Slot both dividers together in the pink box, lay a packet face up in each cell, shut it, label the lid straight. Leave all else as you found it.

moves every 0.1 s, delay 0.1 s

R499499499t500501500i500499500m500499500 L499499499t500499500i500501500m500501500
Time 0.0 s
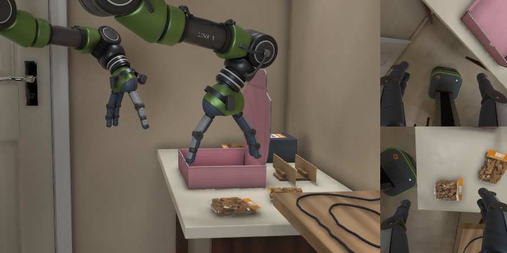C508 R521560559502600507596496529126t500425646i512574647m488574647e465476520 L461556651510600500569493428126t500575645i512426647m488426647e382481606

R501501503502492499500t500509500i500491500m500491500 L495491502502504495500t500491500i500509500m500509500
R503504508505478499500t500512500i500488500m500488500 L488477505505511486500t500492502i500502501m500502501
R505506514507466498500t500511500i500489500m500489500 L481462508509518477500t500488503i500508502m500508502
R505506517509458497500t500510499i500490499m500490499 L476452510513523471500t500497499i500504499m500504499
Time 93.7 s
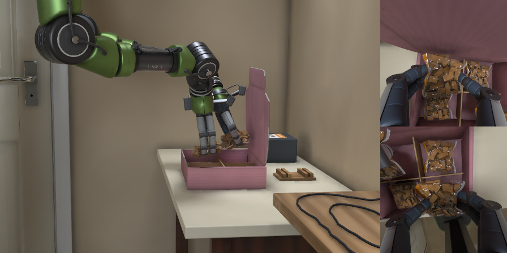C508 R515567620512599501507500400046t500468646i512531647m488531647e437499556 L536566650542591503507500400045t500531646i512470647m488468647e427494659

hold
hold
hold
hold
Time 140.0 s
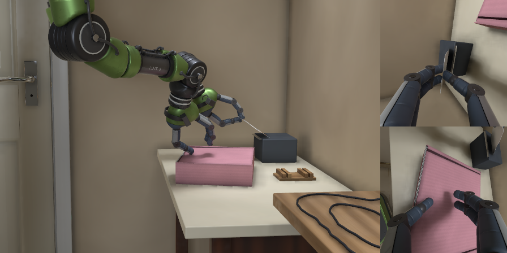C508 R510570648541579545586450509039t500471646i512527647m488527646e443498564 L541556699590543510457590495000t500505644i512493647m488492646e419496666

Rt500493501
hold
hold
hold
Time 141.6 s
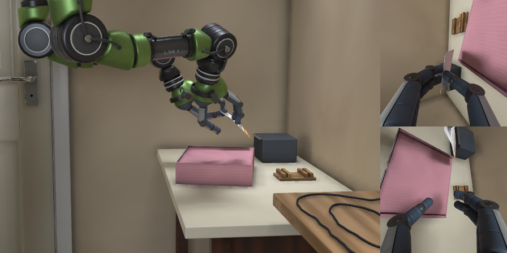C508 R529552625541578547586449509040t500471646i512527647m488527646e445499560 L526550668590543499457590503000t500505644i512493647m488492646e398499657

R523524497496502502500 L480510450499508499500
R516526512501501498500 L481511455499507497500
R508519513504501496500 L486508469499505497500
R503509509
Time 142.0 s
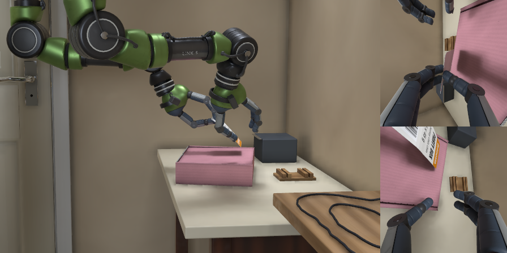C508 R538558621539581544587452510040t500471646i512527647m488527646e453497563 L519553651590544491457590505000t500505644i512493647m488492646e391499657

hold
hold
hold
L500505500
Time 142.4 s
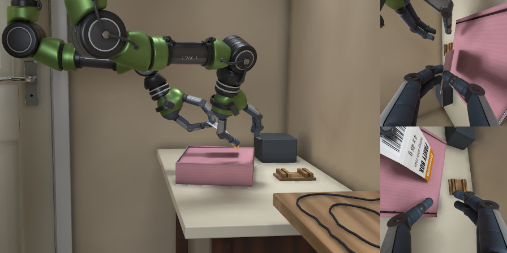C508 R539560623542579545586449509040t500471646i512527647m488527646e453497563 L517554647590542488458591506000t500505644i512493647m488492646e389499657

R499499502 L500511500499501500500
R498502511 L500515499
R498504522 L499515499
R498507530 L496514500
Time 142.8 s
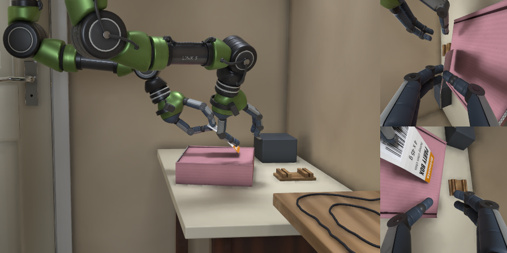C508 R539560624542579546586449509040t500471646i512527647m488527646e454497563 L517557647590542487458591506000t500505644i512493647m488492646e390499657

R498508534 L493514501
R498508535 L491514501
R497508534 L490515501
R498508531 L490515501
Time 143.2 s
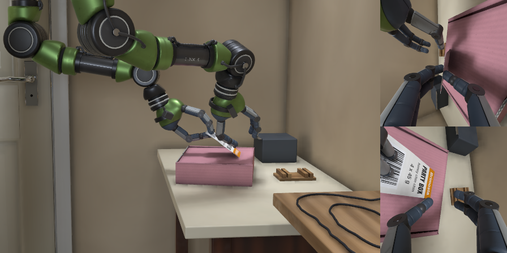C508 R539563635542579545586449509040t500471646i512527647m488527646e457495568 L516562647590542487458591505000t500505644i512493647m488492646e390499657

R498510526 L491515501
R498512517 L492515500
R499513508 L493514500t500492497m500511495
R499514502 L495510500
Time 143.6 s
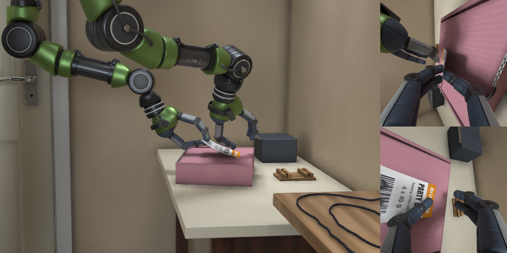C508 R539566644542579545586449509040t500471646i512527647m488527646e461493573 L513567648590542487458591505000t500505644i512493647m488492646e389499657

R500513499
R504508499
R507505498
R507504498t500497501
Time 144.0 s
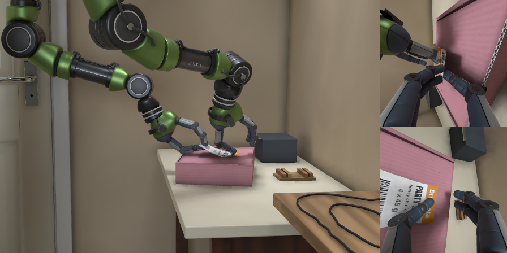C508 R539570645542579546586450509037t500474645i512527647m488527646e463492574 L512570648590542487459591505000t500506645i512494647m488493646e389499657

Rt500496501
R502503498499500500500t500495501
Rt500493502
Rt500492502
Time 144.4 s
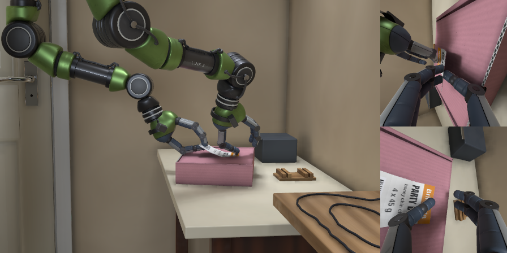C508 R541570645541579546586450509035t500475644i512527647m488527646e465491575 L512570648590542487458591505000t500506645i512494647m488493646e389499657

Rt500492502
Rt500491502 Lt500495498i500505498m500505498
Lt500501500i500501500m500501500
Rt500490502 Lt500502500i500498500m500498500
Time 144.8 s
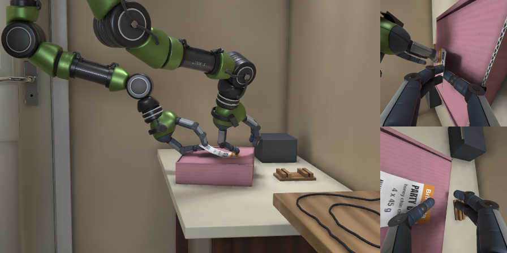C508 R541570645541579546586450509036t500474645i512527647m488527646e465491575 L512570648590542487458591505000t500506645i512494647m488493646e389499657

Lt500503500i500497500m500497500
R499504498t500490502 Lt500504500i500496500m500496500
Rt500489502 Lt500508500i500493500m500493500
Lt500508500m500495501
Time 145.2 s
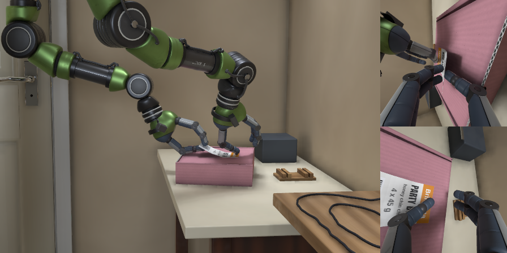C508 R541570645541579546586450509037t500473645i512527647m488527646e465491575 L512570648590542487458591505003t500510645i512490647m488490646e389499657

Rt500488502 Lt500508500
hold
Rt500488502 Lt500506501m500499500
Rt500487502 L496501500t500513501i500492500m500492500
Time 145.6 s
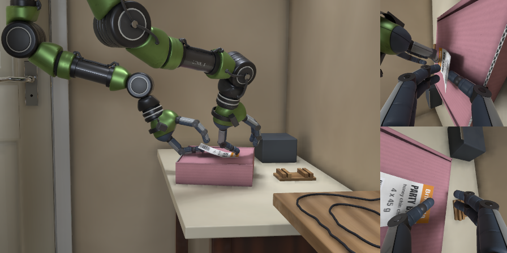C508 R541570645541579546586450509037t500473645i512527647m488527646e465491575 L512569648590542487458591506012t500515645i512486647m488486647e389499657

L492498500t500514501
Rt500487503 L488497501t500514500
Rt500487503 L482497502
L478498502
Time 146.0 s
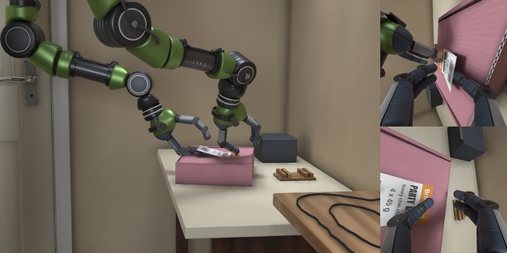C508 R541570645541579546586450509039t500471645i512527647m488527646e465491575 L512568648590542487458591506030t500526646i512479647m488479647e388499657

L475499502t500502500
L481499502t500501500
Lt500498500
Lt500497500
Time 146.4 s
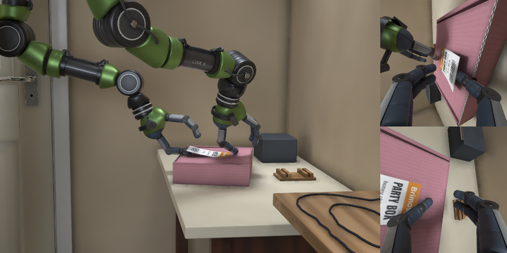C508 R541569645541579546586450509040t500470646i512527647m488527646e465491575 L504568648590542487458591506035t500530645i512478647m488478647e381499657

Rt500490501 Lt500496500
L500499500t500495500
hold
Rt500491501 Lt500496500
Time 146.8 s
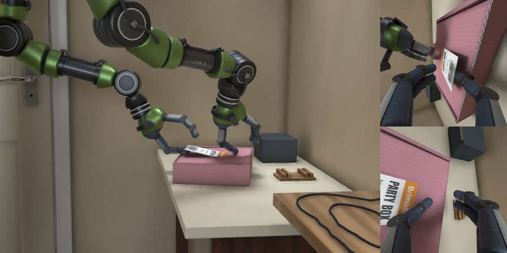C508 R541569645541579546586451509040t500470646i512527647m488527646e465491575 L504568649590542487458591506031t500526645i512478647m488478647e380498657

L500500500
hold
hold
R500497498t500491502
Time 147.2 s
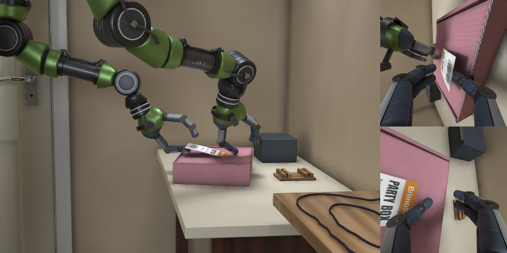C508 R541570645541579546586450509040t500470645i512527647m488527646e465491575 L503568649590542487458591505027t500522645i512478647m488478647e380498657

R498488499
R489485500t500492502
R478485502t500497500 Lt500500501
R468490502t500506499
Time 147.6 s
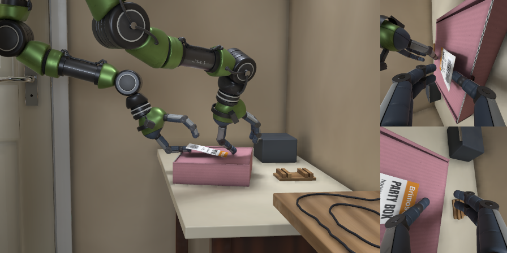C508 R541567645541579545586450509048t500463647i512527647m488527646e464492574 L504568649590542487458591505027t500522645i512478647m488478647e380499657

R464494503t500508498
R468499503501501500500t500507499
R474504503t500504499 Lt500501500
R484510501
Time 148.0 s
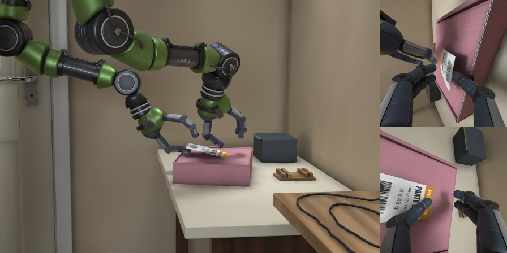C508 R530565646542579545586450509041t500469646i512527647m488527646e455495570 L504568649590542487458591506027t500522646i512478647m488478647e380498657

R492513500500500500500
R497515499 Lt500500499
R499514500 Lt500500499
R503510499
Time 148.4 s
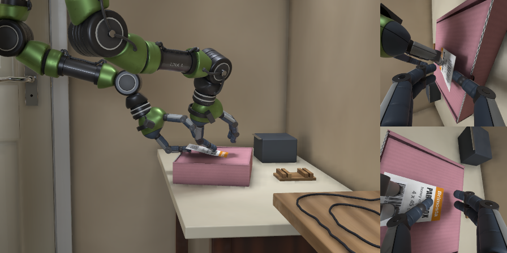C508 R526569646542579545586450508040t500471645i512527647m488527646e453496570 L504568649590542487458591505028t500523646i512478647m488478647e380498657

R506505498
R507504498
Rt500497501
Rt500496502
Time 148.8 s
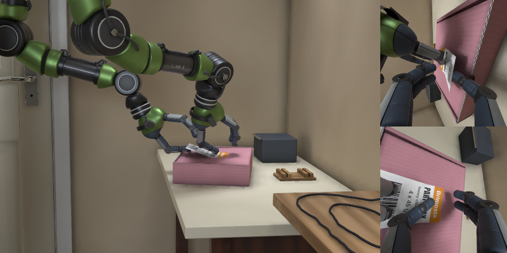C508 R527570646541579545586450508036t500474644i512527647m488527646e454495570 L504568649590542487459591506029t500524645i512478647m488478647e380498657

Rt500495502
Rt500494502
hold
Rt500493502 L496499500t500499500
L490498501
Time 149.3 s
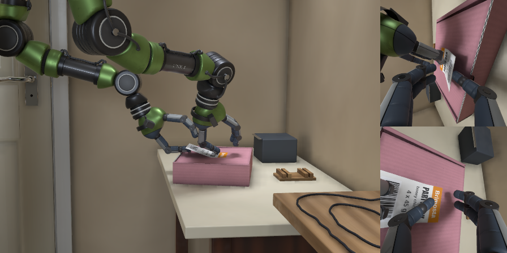C508 R528570646541579545586450508037t500474645i512527647m488527646e455495571 L504568649590542487458591505028t500523645i512478647m488478647e380498657

Rt500492502 L484498502
Rt500492502 L478498502
Rt500492502 L479498502
hold
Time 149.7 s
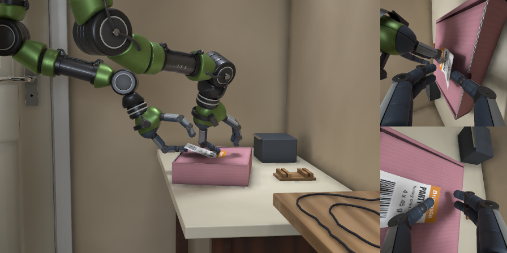C508 R528570646541579546587450508038t500473645i512527647m488527646e455495571 L500567649590542487458591505028t500523646i512478647m488478647e376498657

Rt500491502
hold
Rt500490502
hold
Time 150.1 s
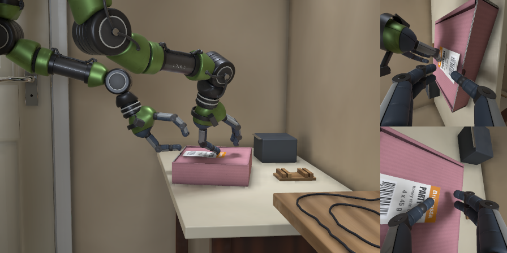C508 R528570646541579545586450508038t500473645i512527647m488527646e455495571 L497567650590542487458591505028t500523645i512478647m488478647e374497657

Rt500490501 L499500501
R502504498 L497501508
R505504498t500489501 L494503516
R507504497 L492505522
